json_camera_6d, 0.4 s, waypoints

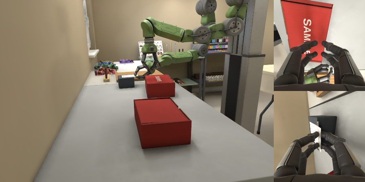R -4 -117 1370, -88 47 0, 45 84 31, 0, tips 19 -7 146, 18 6 146, -18 6 147, -18 -7 147. L 81 -144 1169, 5 96 27, -99 7 -8, 9, tips 18 13 147, 18 -12 146, -18 -12 146, -18 13 147. Base. Camera 346, -4 -96 -28
{"right": {"position": [-0.004, -0.117, 1.370], "rotation": [-0.150, -0.268, 0.952, 0.451, 0.838, 0.307], "gripper": 0.000, "thumb": [0.019, -0.007, 0.146], "index": [0.018, 0.006, 0.146], "middle": [-0.018, 0.006, 0.147], "ring": [-0.018, -0.007, 0.147]}, "left": {"position": [0.081, -0.144, 1.169], "rotation": [0.100, 0.267, -0.959, -0.994, 0.072, -0.084], "gripper": 0.009, "thumb": [0.018, 0.013, 0.147], "index": [0.018, -0.012, 0.146], "middle": [-0.018, -0.012, 0.146], "ring": [-0.018, 0.013, 0.147]}, "base": [0.000, 0.000, 0.000]}

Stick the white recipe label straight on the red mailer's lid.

{"right": {"position": [-0.002, -0.126, 1.368], "rotation": [-0.149, -0.268, 0.952, 0.453, 0.837, 0.307], "gripper": 0.000, "thumb": [0.019, 0.002, 0.141], "index": [0.018, -0.009, 0.139], "middle": [-0.018, -0.010, 0.138], "ring": [-0.018, 0.010, 0.138]}, "left": {"position": [0.081, -0.144, 1.169], "rotation": [0.100, 0.267, -0.959, -0.994, 0.072, -0.084], "gripper": 0.010, "thumb": [0.018, 0.013, 0.147], "index": [0.018, -0.013, 0.147], "middle": [-0.018, -0.013, 0.147], "ring": [-0.018, 0.013, 0.147]}, "base": [0.000, 0.000, 0.000]}
